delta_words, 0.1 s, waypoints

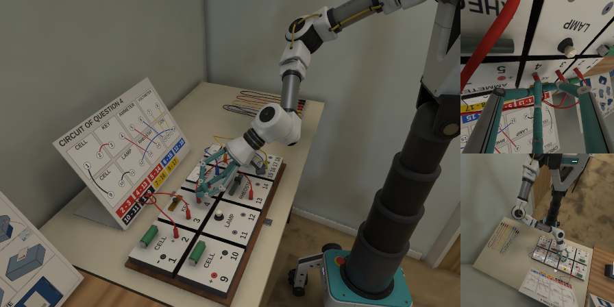R -90 631 663, -72 66 -23, -38 -64 -67, 13, tips 0 2 196, 13 10 196, 18 -9 178. Base. Camera 711, 0 60 80, 100 0 0

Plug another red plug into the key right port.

R down 1 near 2 tipright 1 open 5t500478507i491493497m500499500 B500500500
